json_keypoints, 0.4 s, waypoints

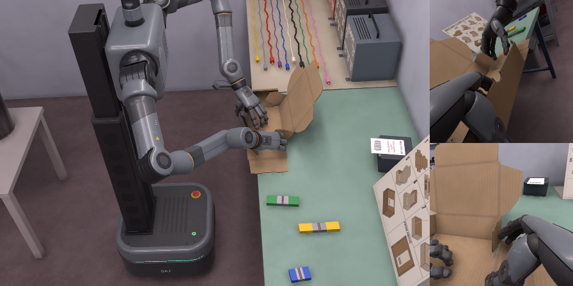R 494 -128 847, 0 65 -76, 100 -5 -5, 69, tips 17 4 124, 27 89 125, 6 89 124, -16 90 121. L 420 33 808, 3 -14 -99, -66 74 -12, 96, tips 17 18 119, 29 -108 123, 6 -112 122, -18 -112 119. Base. Camera 406 -1508 2181, -6 72 -69, 100 1 -7
{"right": {"points": [494.3, -205.1, 938.4, 450.3, -125.1, 848.9, 538.6, -130.0, 844.9], "thumb": [16.6, 3.9, 123.6], "index": [27.4, 88.6, 124.6], "middle": [5.6, 89.4, 124.5], "ring": [-16.4, 89.7, 120.9]}, "left": {"points": [416.3, 49.6, 927.1, 381.5, 76.2, 801.3, 458.6, -9.4, 815.4], "thumb": [16.8, 17.7, 119.4], "index": [29.3, -108.2, 122.6], "middle": [5.6, -112.1, 121.9], "ring": [-18.5, -111.8, 118.8]}, "base": [0.0, 0.0, 0.000]}

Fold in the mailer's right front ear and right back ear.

{"right": {"points": [523.9, -207.4, 940.8, 475.5, -142.2, 848.3, 529.2, -131.0, 844.4], "thumb": [17.2, 19.5, 122.1], "index": [26.6, 79.1, 124.0], "middle": [5.6, 81.8, 123.5], "ring": [-16.4, 85.7, 120.9]}, "left": {"points": [420.1, 47.9, 918.3, 380.0, 77.6, 794.7, 457.1, -8.6, 803.4], "thumb": [16.7, 18.2, 119.8], "index": [29.3, -111.2, 120.5], "middle": [5.6, -104.9, 124.5], "ring": [-18.2, -111.1, 118.1]}, "base": [-0.1, 0.0, 0.000]}
